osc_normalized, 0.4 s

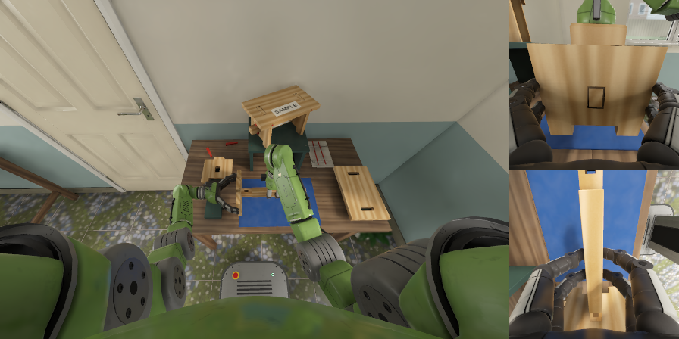R 446 -83 142, 0 0 -100, -100 0 0, 17, tips 18 -17 145, 18 16 145, -18 17 145, -18 -17 145. L 448 67 126, 0 -100 0, -100 0 -1, 126, tips 18 87 137, 18 -83 140, -18 -83 140, -18 88 137. Base. Camera 104 0 833, 55 -1 -83, -1 -100 0

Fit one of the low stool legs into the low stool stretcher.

[0.000, -0.002, 0.000, 0.000, 0.000, 0.000, 0.96, 0.000, 0.000, 0.000, 0.000, 0.000, 0.000, 0.000, 0.000, 0.000, 0.000, 0.000, 0.000, -0.001, -0.240, -0.002, 0.000, 0.000, 0.000, -1.00, 0.000, 0.064, -0.013, 0.000, -0.094, 0.000, 0.000, -0.101, 0.000, 0.000, 0.101, -0.007, 0.000, 0.000, 0.000]
